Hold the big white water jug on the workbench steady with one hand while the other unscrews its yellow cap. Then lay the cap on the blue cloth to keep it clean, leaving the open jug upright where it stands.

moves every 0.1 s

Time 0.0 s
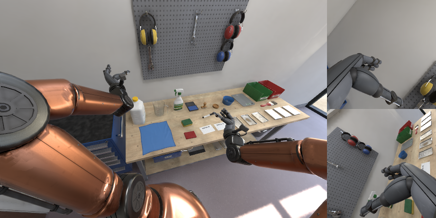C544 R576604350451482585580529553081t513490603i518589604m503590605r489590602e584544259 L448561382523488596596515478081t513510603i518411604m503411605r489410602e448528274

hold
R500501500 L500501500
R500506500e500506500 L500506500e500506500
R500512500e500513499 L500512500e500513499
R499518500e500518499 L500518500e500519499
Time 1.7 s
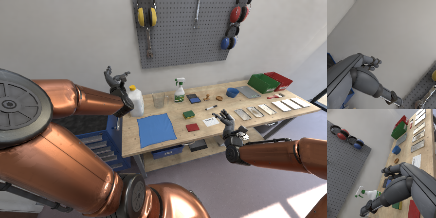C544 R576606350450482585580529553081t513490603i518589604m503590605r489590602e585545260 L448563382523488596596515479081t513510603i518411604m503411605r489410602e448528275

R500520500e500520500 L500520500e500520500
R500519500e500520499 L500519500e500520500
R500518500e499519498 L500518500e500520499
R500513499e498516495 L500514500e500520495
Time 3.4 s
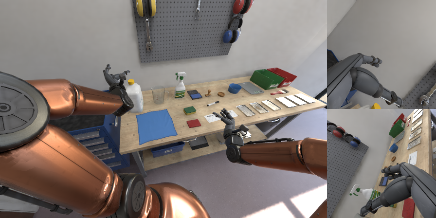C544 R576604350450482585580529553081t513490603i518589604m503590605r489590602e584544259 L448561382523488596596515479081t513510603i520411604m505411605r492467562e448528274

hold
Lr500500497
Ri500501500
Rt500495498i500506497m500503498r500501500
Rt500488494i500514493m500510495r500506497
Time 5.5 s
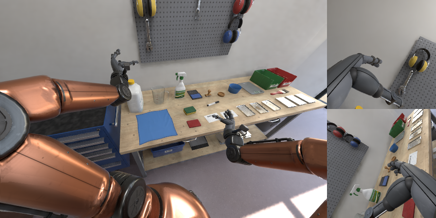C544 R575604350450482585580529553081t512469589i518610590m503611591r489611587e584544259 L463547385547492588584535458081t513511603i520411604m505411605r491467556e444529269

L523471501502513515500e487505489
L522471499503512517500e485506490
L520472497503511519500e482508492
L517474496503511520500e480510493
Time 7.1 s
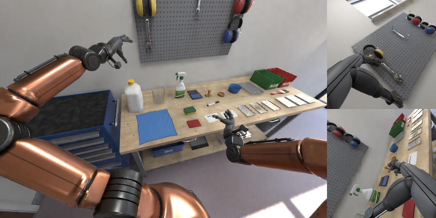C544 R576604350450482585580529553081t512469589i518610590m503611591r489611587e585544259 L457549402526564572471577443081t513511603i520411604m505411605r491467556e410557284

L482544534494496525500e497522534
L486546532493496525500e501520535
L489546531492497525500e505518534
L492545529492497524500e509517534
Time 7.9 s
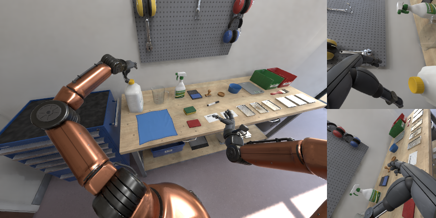C545 R575604350450482585580529553081t512469589i518610590m503611591r489611587e584544259 L447587425469578555438526427081t513511603i520411604m505411605r491467556e415573313

L502527514494499517500e514510522
L503523511495499515500e513508518
L503518508496499513500e512507515
L503514506496499511500e511505512
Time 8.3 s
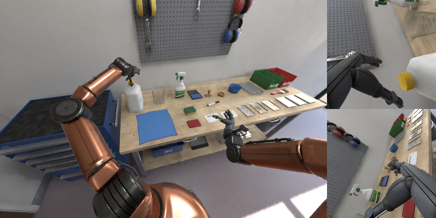C545 R575604350450482585580529553081t512469589i518610590m503611591r489611587e584544259 L447596430453574549435509424081t513511603i520411604m505411605r491467556e421577321

L502510504497500508500e508504509
L502506503498500505500e505503505
L501503501499500503500
hold
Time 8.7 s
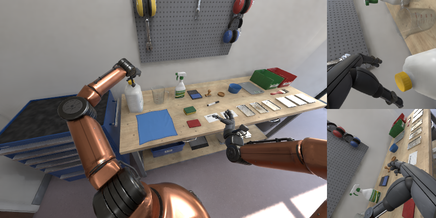C545 R575604350450482585580529553081t512469589i518610590m503611591r489611587e584544259 L448599431446571546435500424081t513511603i520411604m505411605r491467556e423578324

hold
L500499500
hold
L499501500t500495501i500508501m500505500
L496505499
L492510500i500507501m500505500
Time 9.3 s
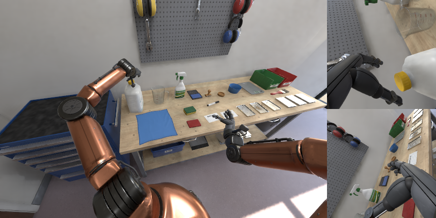C545 R575604350450482585580529553081t512469589i518610590m503611591r489611587e584544259 L447600431446571546435500424078t513507604i520418605m505414605r491467556e423579324

L488516503t500494500i500503500m500505500
L487518505t500496500i501500500m500501500
L488517507t500490501i500504500m500504500r500500499
L490513508t500495500i500504500m500505500
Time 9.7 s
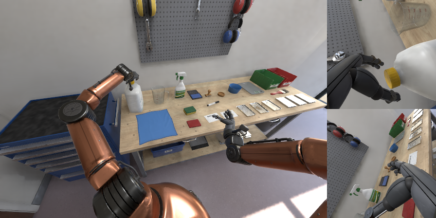C545 R575604350450482585580529553081t512469589i518610590m503611591r489611587e584544259 L442608433446571546435500424069t513501604i520420606m505418605r491467556e421583324

L492509506
L495506504i500499500m500501500
Lt500489500i500505500m500505500r500500499
L500500500t500498500i500501500m500501500r500500501
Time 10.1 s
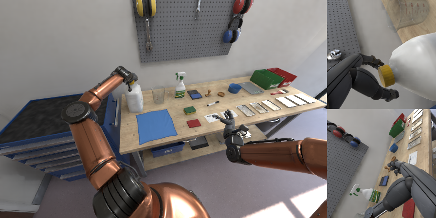C545 R575604350450482585580529553081t512469589i518610590m503611591r489611587e584544259 L440611435446571546435500424059t513495605i520424606m505422605r491467555e421585325

Lt500491500i500505500m500505500r500500499
Lt501485498i500508500m500509499r500500498
Lt502473495i499515499m500515498
Lt502474493i499516498m500515497r500500498
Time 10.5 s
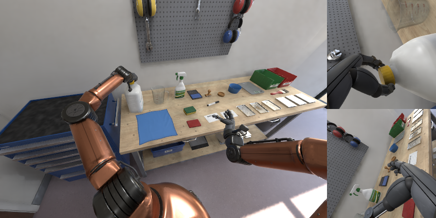C545 R575604350450482585580529553081t512469589i518610590m503611591r489611587e584544258 L440611435446571546435500424041t513482604i520429606m505428605r491466553e421585325

Lt502475492i499519497m499519496r500500498
Lt502475492i499520497m499519496r500500498
L499499499r500500498
Lt502474491i498518497m500518496r500500498
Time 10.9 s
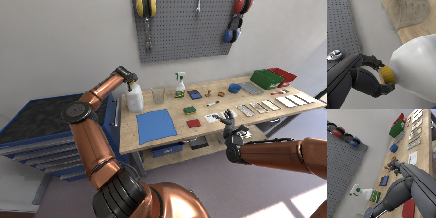C545 R575604350450482585580529553081t512469589i518610590m503611591r489611587e584544259 L440611435446571546435500424039t513482604i520431605m505430605r491466551e421585325

Lt502473491r500499498
hold
R495501499501499499500 L499497499r500499498
R487503500502498498500 L499495499
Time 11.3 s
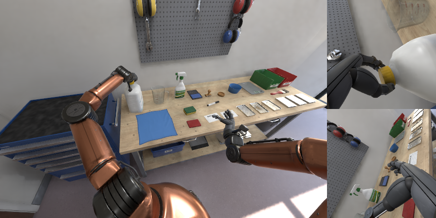C545 R575605350450482585580528553081t512469589i518610590m503611591r489611587e584544259 L440611435446571546435500424039t513483604i520431605m505430605r491465549e422585325

R474507501504495496500 L499491498
R461510501505492494500 L500487497
R453513500506491492500 L501484494501499500500r500499499
R450513500507491492500 L502484489502498500500
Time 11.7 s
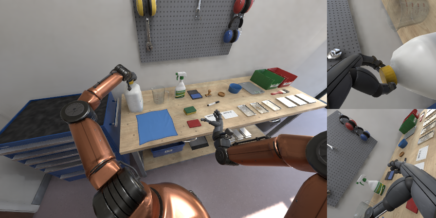C545 R559609350440481578576517563081t512469589i518610590m503611591r489611587e582549267 L439608434446571544436499424039t517483604i520432605m506431605r491465548e422583324

R449514499507492493500e481520532 L503484482502497500500t497471490i498516497m499515496r500499499
R448514499507493494500e476520532 L502489477501496500500
R447514500506495495500e474521530 L501492472500495500500
R448514500505497496500e472522527 L500495467500494499500
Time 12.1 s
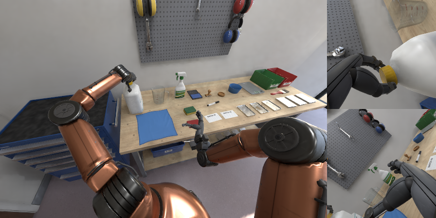C545 R536616351431480569570504571081t512469589i518610590m503611591r489611587e572558281 L439606425443571542440499420039t517483604i520432605m505431605r491464547e417578318

R448514499505498497500e469523525 L501495462500492499500
R448514498504499497500e466522523 L501495457500491500500t496471490e487487476
R448514499502501497500e463521519 L501495454500491500500e488486474
R448514499500502498500e462520515 L500495453500490500500
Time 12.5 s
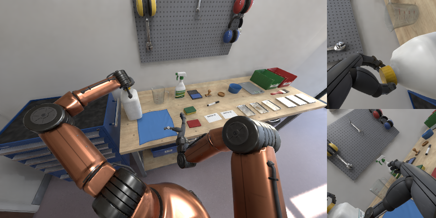C545 R512622351429480568569496572081t512469589i518610590m503611591r489611587e557567291 L439606408439571535450500413039t516483605i520432605m505431606r491464547e412573307

R447514499499504498500 L499495454500490500500
R447513499498505497500 L500495457500491500500
R447513499496505497500 L500496462500492500500
R447513499494506496500 L500496468500493500500
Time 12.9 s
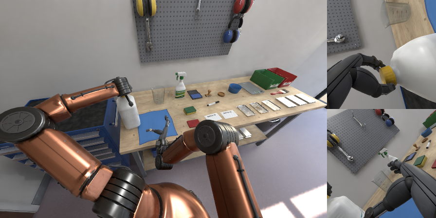C545 R489629352433485573574496567081t512469589i518610590m503611591r489611587e540576295 L439606390434571526463500407039t514483604i520432605m506430606r491464547e409566297

R448513498491507495500 L501497474500494500500
R448512498490507494500 L501500479500495500500
R448511499489507494500 L501504484e496503495
R450511499488507494500 L501507488500498500500
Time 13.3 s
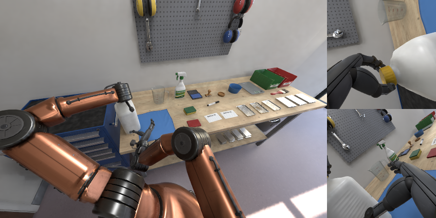C545 R466635352441502581581499559081t512469589i518610590m503611591r489611587e523582294 L439608381433571522469500405039t514483604i520432605m506431606r491464547e408565292

R460509499490506495500 L500506493
R474505498494504496500 L500507497t498475492i499514498m500514496
R488502498497502498500 L501505498t499488498i499506500m500507499
R496500500 L500504499t501500500i500499500m500499500
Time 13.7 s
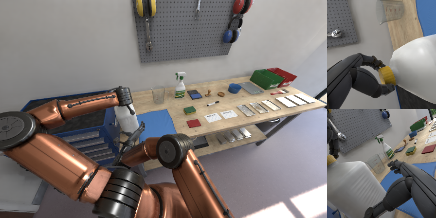C544 R453638352447514584585500553081t512469589i518610590m503611591r489611587e512586292 L439610380432570522470500405040t513484604i521432605m506430605r491464547e407566293

R499500501 Lt502503500i500497500m500498500
L499503499t502504500i500496500m500496500
Lt501515500i500489500m500489500r500501503
Lt499513500i500490500m500489500r500501504
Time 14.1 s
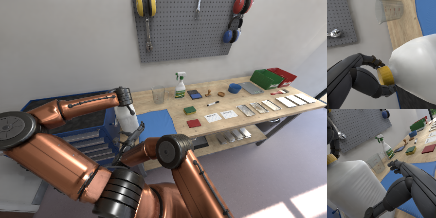C545 R453639352447514584585500553081t512469589i518610590m503611591r489611587e512586291 L439611380433571521470500405052t514490605i520426606m505425606r491464547e407566293

Lt499509500i500496500m500496500r500500505
Lt499502500i500503500m500504500r500501505
Lr500501504
Lr500501503
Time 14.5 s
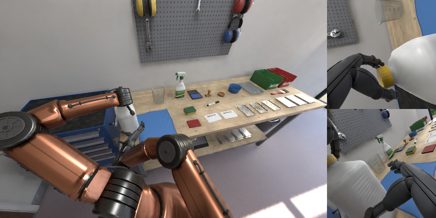C545 R453638352447514584585500553081t512469589i518610590m503611591r489611587e513586291 L438611380433571521470500405063t513498605i520423606m505423606r491466554e407566293

hold
hold
R498500503 L499498500498503496500t500504500i500496500m500496500r500500501
R496500506500502500500 L499497501495507490500
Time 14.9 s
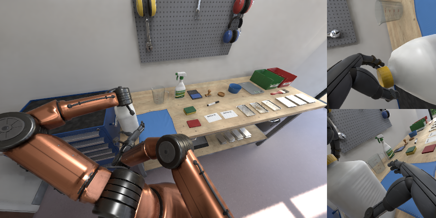C545 R453638353447514584585500553081t512469589i518610590m503611591r489611587e512587291 L438611380435573521468499405063t513499605i520423606m505423606r491466555e406567292

R492501510500503500500 L498496501492513484500
R489502513500503500500 L496495502489517479500e481529486
R488501514500503500500 L495494503487519476500e483535494
R490501513 L496495503486520476500e490535507
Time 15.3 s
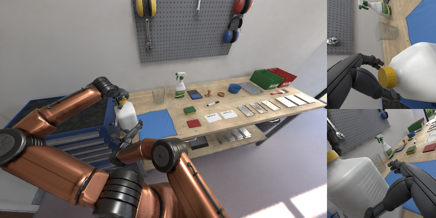C544 R449639359451514586587500549081t512469589i518610590m503611591r489611587e508592290 L438610381464591520447497416070t513502605i520420606m505420606r491466556e400578287

R493502512500501500500 L497496503484521478500e496534519
R494501511 L498498502483522481500e503529530
R494501511 L499499502486526487500
R495501510 L499500501491530492500
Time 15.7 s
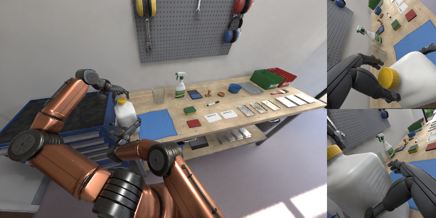C545 R446640363452514587588500548081t512469589i518610590m503611591r489611587e505596289 L438610381494600505424499435070t513502605i520420606m505420606r491466556e400590298

R496501507 L500499500496533497500
R497500505 L500500500499532500500t500497500i500502500m500502500
L500500500500526501500t500493501i499503501m500503500r500500499
L500499500500517501500t500497500i500502500r501500500
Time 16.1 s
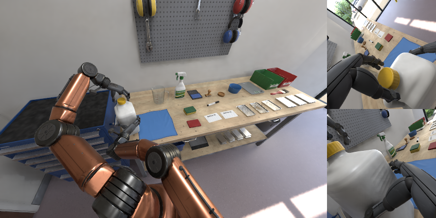C545 R444640366452514587588500548081t512469589i518610590m503611591r489611587e503598288 L438610381500600500402500481065t513499605i520421606m505421606r491466556e406592310

L500499500500509501500t500491500i499504500m500504499r500500499
Lt500501499i500500499m500500499r500500501
R500500500 L501499500500500500500t500493500i500502500m500504500r500500499
Lt499505499i500498499m500498500r500500501
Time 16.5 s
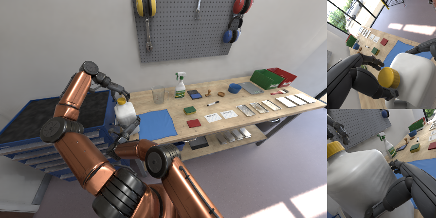C545 R445640366452514587588500548081t512469589i518610590m503611591r489611587e503598288 L438610381500600500401500489059t513495605i520424606m505424605r492466555e408592312

L500500499i500499500
L500500499
L499499499t500497500i500502500m500502500r500500499
L498499499t501487500i500507500m500507500r500500498
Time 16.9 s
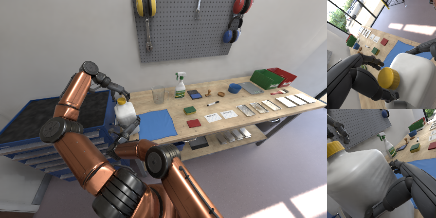C545 R444640366452514587588500548081t512469589i518610590m503611591r489611587e503598288 L438610381500600500401500489062t512498604i520423605m505423605r492466556e408592312

Rt500504504i500495504m500494504r500495504 L497500498t500494500i500505500m500505500r500500499
Lt500495500i500505500m500505500r500500501
Rt500504504i500495504m500494504r500496504 Lt500496500i500505500m500505500r500500501
Ri500496504m500495504r500497503 Li500505500m500505500
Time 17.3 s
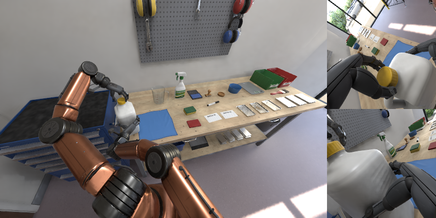C545 R444640366452514587588500548081t512473593i518605593m503605595r489606591e503598288 L437610380500600500401500489047t513489604i520430605m505429605r492466555e407592311

Rt500502501i500496503m500496503r500496503 Li500501500m500500501
Ri500494504m500501500r500496504 Lt500499500i500501500m500501500
Rt500502501i500496502m500499500r500494504 Lt501487498i500506499m500506498r500500499
Rt500510505i500492503m500496501 L500499500t502476495i499513499m500513497r500500497
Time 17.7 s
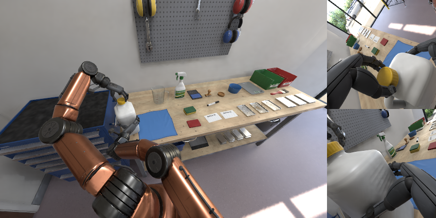C545 R445640366452514587588500548081t512475594i518603596m503604596r489602595e503598288 L437610380500600500401500489043t513487604i520432605m505431605r492466555e407592311

Rt501519509i499486505m500492502r500495502 Lt502470491i499516497m500515496
Rt501521509i499485505m500492502r500495502
Rt501520508i499484506m500491503r500495502 Lt503469490i498517497m500516496r500500498
Ri500483507m500491504r500495502 Lr500500498
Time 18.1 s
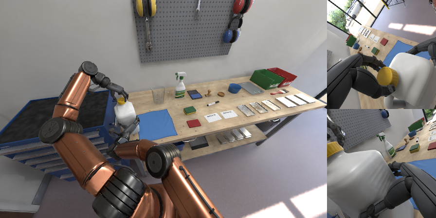C545 R445640366452514587588500548081t513482598i517601596m503601597r489601596e503598288 L437610380500600500401500489040t512485604i521433605m505432605r492466552e407592311

Rt500518506i500482507m500490504 Lr500500498
Rm500489504 Lr500500498
hold
L500499499500495500500t504469490r500500498
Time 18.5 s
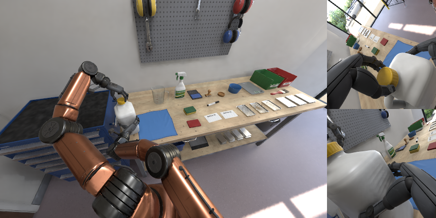C545 R445640366453514587588500548081t513482599i518600597m503600598r489600596e503598288 L437610380500600500401500489040t512486604i520433605m505433605r492466550e407592311

L500499499500487500500e492503488
L500499499500478500500
Rt499519506m501491503r501495502 L501499499500469500500t507469490r500499499
L501499500500460499500e484491467
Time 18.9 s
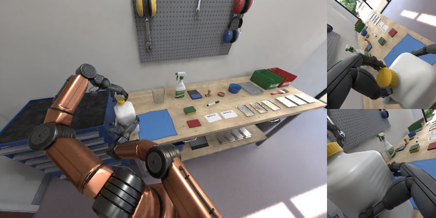C545 R445640367453514587588500548081t513481599i518600597m503600599r489599596e503598288 L437610380499600499409499459039t505486604i521436605m507432605r492466548e402592304

L500499500500451499500t514468490i497513497r500499499
L500499500500447500500t518468490r500499499e492470463
L501499499500447500500
L502500498500449499500e510452478
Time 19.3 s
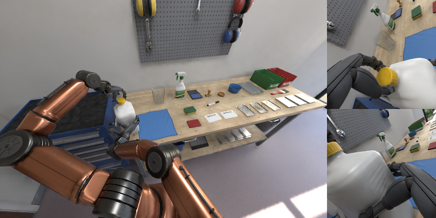C545 R445640366452514587588500548081t513481599i518599598m504600599r490599596e504598288 L437609380499600500462500408040t513486604i520434605m506433605r492464547e399579288

Rt499518506r500495502 L503501498499450499500
L502501499499449499500t505469490i498517497m499516496e527449500
L502502499499447500500
L502503499498446500500e540459522
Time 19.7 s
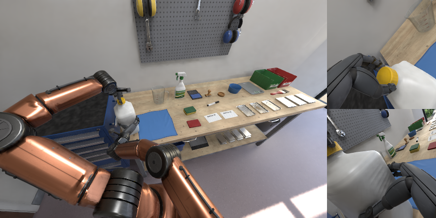C544 R445641366453514587588500548081t512481599i518599598m504600599r490599597e504598288 L437609381500600500537500407040t515485604i519433605m504432605r492464547e411557288

L501503499498445500500
L500503499499446500500e536484535
L500502498499456500500t503470491i499518497
Rt499517506i500483506m500492502r500494503 L500502498499469500500t501478495i499513499m500511498
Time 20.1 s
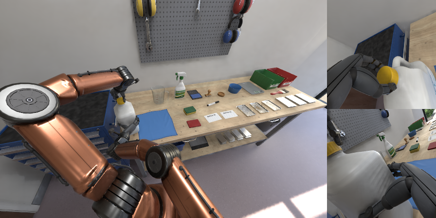C545 R445641366453514587588500548081t512481599i518599598m504599599r490598597e503598288 L437609381500600501590501457040t517485604i519432605m504433605r492464547e425549301

L501502498499484500500t499494499i500504500m500503500
Lt499502500i500499500m500499500
Rt499521506i499480507m500490503r500493503 Lt499504500i500498500m500497500
Lt499507500i499496500m500495500
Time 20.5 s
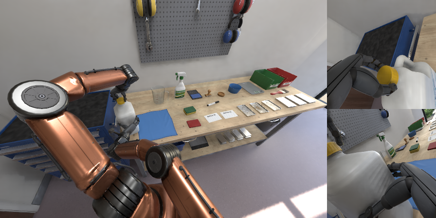C545 R445640366453514587588500548081t512480599i518598599m503599599r489598598e503598288 L437609381500600501595501470044t517487604i520429605m504430605r492464547e427550304

Lt498512500i500491500m500490500r500501504
Lt497509500i500491500m501492500r500502505
Lt497505500i501497500m501499500r500502506
L499500500499502500500t498506500i501497500m501497500r500501505
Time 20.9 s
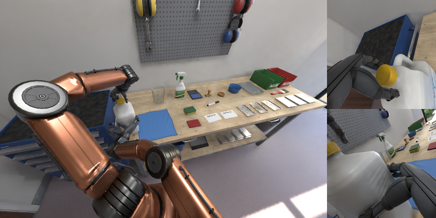C545 R445640366453514587588500548081t512479598i518597600m503598600r489597598e503598288 L438609380500600501595500470063t514497604i519420605m505422605r492466552e427550304

L500500500500513500500i500499500
L500499499500526499500t499504500i500499500
L499499498500539499500e481498470
L500499499501547500500e470510467
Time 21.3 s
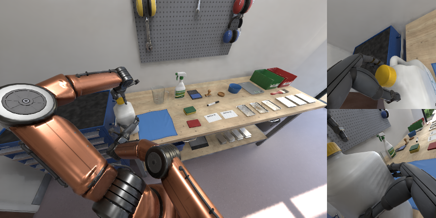C545 R445640367453514587588500548081t512479598i518597600m503598600r489597598e503598288 L438610380500600499578499437070t513502604i520419606m505419605r492466555e422549296

Rt500522506i500482505r501493503 L500499499501550500500
L500498499501550499500e461535476
L499498500501550499500
Rr500492503 L498498500501550500500e467550494
